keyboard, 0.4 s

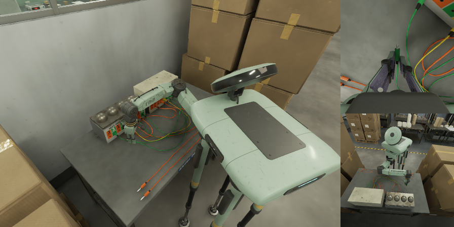R -209 862 717, -5 100 1, 16 0 99, 11. Base. Camera 952, 2 67 75, 100 -3 0

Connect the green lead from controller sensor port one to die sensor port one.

> a21 f3 w61 e16 x11
